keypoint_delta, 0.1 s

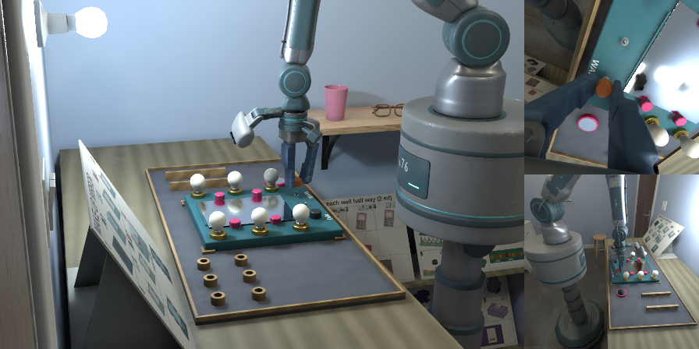R 78 594 1619, 0 100 0, -91 0 -41, 24. Base. Camera 663, 0 34 94, 100 -1 0

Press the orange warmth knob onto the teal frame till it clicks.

R501505500492500497506500504 B500500500
